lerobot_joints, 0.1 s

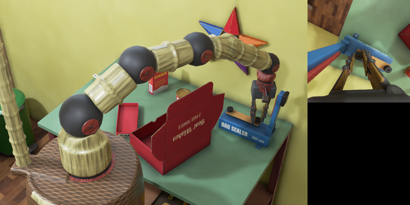R joints 42 62 24 38 1 55 -53, 623 -532 113, 0 1 -100, -18 98 1, 26. Torso joints 456. Base. Camera -898 -463 1425, 74 19 -64, 24 -97 -1
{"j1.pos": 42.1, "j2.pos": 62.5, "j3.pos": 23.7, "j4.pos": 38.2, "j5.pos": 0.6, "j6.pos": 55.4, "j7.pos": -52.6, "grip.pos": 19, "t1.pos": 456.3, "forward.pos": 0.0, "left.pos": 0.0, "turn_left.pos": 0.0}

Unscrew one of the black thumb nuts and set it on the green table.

{"j1.pos": 42.3, "j2.pos": 63.0, "j3.pos": 23.2, "j4.pos": 38.0, "j5.pos": 1.1, "j6.pos": 56.4, "j7.pos": -70.0, "grip.pos": 14, "t1.pos": 456.4, "forward.pos": -0.1, "left.pos": -0.1, "turn_left.pos": 0.0}
